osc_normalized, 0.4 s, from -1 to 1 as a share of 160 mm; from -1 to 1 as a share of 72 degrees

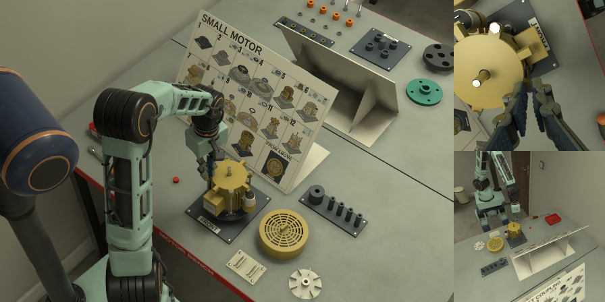R 418 178 179, 0 0 -100, -99 14 0, 9. Base. Camera -235 -498 1458, 45 42 -78, 69 -72 1

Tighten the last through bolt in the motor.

[-0.002, 0.005, -0.001, -0.006, 0.001, -0.352, 0.66, 0.000, 0.000, 0.000]
